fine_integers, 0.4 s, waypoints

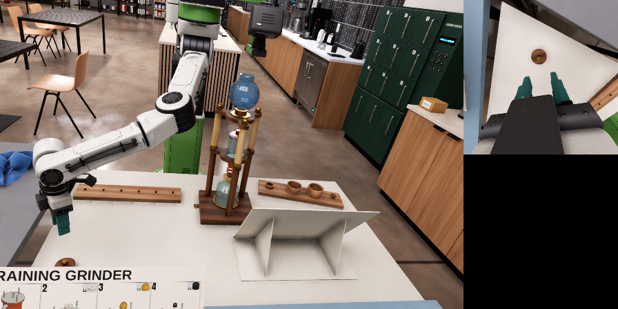R 758 -363 165, 0 0 -100, -84 -55 0, 40. Base. Camera 1490 -78 818, -86 20 -47, 15 98 15
75753,-36300,16516,-27640,14926,78,4050,0,0,0

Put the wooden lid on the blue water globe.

76422,-36545,3070,-27889,14468,-8,4050,6,-8,0
